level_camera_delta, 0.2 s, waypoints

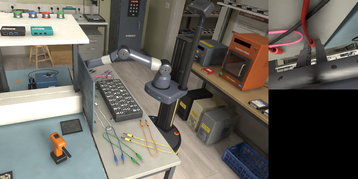R -423 908 1676, -47 67 58, -78 -1 -62, 13. Base. Camera 924, 6 52 85, 99 -12 0

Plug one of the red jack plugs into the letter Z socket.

R500488501499499501488 B500500500
